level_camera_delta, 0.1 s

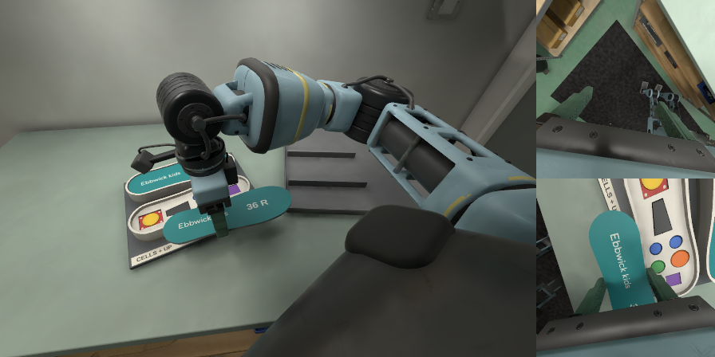R -94 341 262, 1 100 -1, -34 1 94, 70. L -514 102 -226, 0 100 0, 75 0 66, 110. Base. Head -41 44. Camera 421, 0 69 72, 100 0 0

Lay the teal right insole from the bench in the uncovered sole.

R456500527500493501492 L500499500500500500500 B500500500
